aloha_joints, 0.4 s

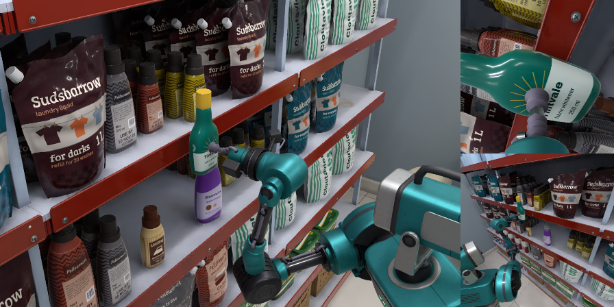R joints 99 -7 -16 108 -55 -101 -115, 432 -252 1366, 71 -70 3, -33 -37 -87, 0. Torso joints 424. Camera 583 719 1859, -17 -87 -46, -98 19 1
[1.721, -0.122, -0.274, 1.884, -0.968, -1.770, -2.013, 0.00, 0.424]

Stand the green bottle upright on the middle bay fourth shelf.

[1.377, -0.086, -0.305, 2.155, -1.022, -1.713, -1.975, 0.00, 0.424]
